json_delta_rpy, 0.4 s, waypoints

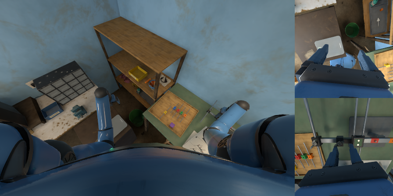R 367 -625 155, 1 -1 -100, -60 -80 0, 36. L 476 273 238, 17 2 -98, 32 -95 3, 94. Base. Camera 97 -2 955, 51 -1 -86, -3 -100 0

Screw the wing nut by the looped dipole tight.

{"right": {"position": {"x": 21.0, "y": -3.7, "z": -0.1}, "rotation": {"roll": 0.4, "pitch": 0.2, "yaw": 12.7}, "grip": 0.32}, "left": {"position": {"x": 0.3, "y": 0.0, "z": -0.2}}, "base": {"forward": 0.1, "left": 0.0, "turn_left": 0.0}}
